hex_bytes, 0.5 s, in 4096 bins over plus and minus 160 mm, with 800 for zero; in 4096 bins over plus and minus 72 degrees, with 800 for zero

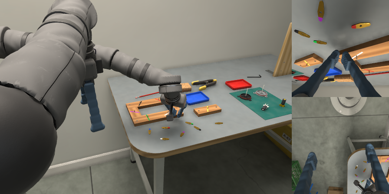R -156 324 458, 0 100 0, -43 0 91, 124. L 134 560 773, 21 86 47, -91 0 41, 6. Camera 607, -1 52 85, 100 2 0

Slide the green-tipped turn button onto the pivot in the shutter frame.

80080080080080080000077E6258A496C7B0A3DEF0
